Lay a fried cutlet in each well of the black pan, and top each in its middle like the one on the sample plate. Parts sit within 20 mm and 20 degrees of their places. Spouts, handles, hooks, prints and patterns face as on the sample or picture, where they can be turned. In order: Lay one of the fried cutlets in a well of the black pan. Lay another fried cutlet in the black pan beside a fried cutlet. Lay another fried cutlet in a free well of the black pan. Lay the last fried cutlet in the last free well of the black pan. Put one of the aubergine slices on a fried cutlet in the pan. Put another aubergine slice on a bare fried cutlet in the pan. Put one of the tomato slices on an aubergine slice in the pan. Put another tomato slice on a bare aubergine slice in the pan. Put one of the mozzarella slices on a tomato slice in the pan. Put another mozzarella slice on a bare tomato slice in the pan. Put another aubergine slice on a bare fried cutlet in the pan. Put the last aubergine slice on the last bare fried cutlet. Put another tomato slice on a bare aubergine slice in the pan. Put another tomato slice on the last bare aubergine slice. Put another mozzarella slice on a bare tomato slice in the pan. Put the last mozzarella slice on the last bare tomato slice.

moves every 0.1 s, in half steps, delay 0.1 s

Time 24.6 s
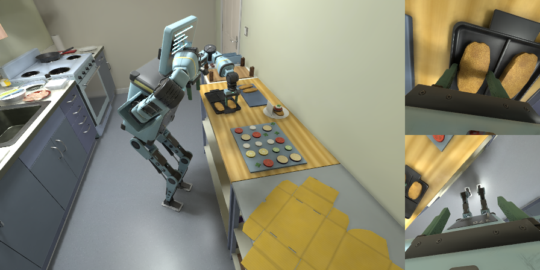C538 R480629511500600500466500406110e460590437 L544701599500600500404500473067e506618660

L500470500
L507460508500490500500
L520462522500476500500e486506513
L530472534500466500500
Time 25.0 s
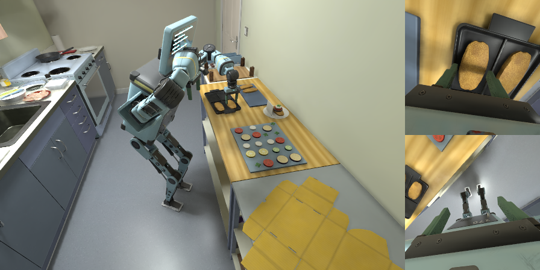C538 R480629511500600500466500406110e460590437 L545694601500600500406500467067e503618663

L535482541502462501500
L538490543502462501500
L538494543500464500500
L538496543500464500500
